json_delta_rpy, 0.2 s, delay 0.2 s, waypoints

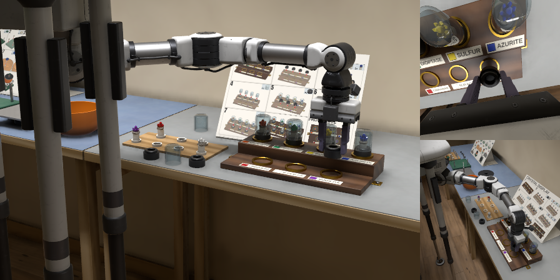R 335 -654 889, 0 -1 -100, -26 -97 1, 43. Base. Camera -1150 -721 1355, 93 24 -29, 25 -97 0

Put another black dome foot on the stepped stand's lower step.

{"arm": {"position": {"x": 0.5, "y": 0.7, "z": -13.2}, "rotation": {"roll": 0.1, "pitch": -0.5, "yaw": -0.3}, "grip": 0.37}, "base": {"forward": -0.3, "left": -0.4, "turn_left": 0.0}}
